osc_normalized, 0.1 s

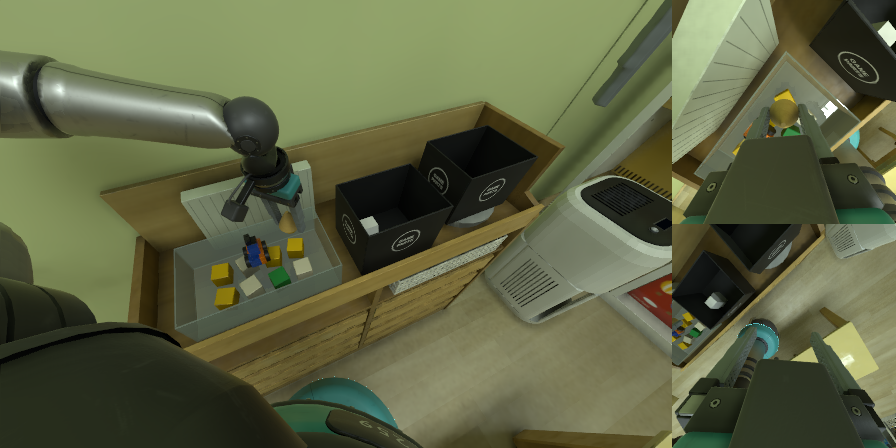R 450 -191 383, 0 0 -100, 0 -100 0, 80. L 336 232 115, 15 0 -99, 0 -100 0, 41. Camera 81 28 500, 58 23 -78, 37 -93 0

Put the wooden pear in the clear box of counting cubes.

[0.000, 0.000, 0.000, 0.000, 0.000, 0.000, -1.00, 0.000, 0.000, -0.038, 0.000, 0.000, 0.000, 0.23]
